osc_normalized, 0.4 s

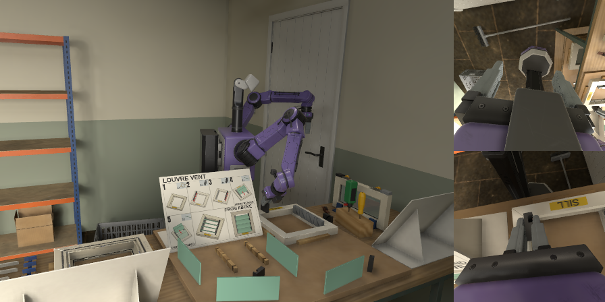R 124 -423 125, -21 65 -73, 95 31 0, 15. L 523 181 371, 0 0 -100, 0 -100 0, 94. Base. Camera -292 -1909 708, 15 97 -22, 99 -14 3

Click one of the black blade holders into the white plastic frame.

[-0.002, -0.004, -0.227, 0.000, 0.000, 0.000, 1.00, 0.000, 0.000, 0.000, 0.000, 0.000, 0.000, -1.00, 0.000, 0.000, 0.000]
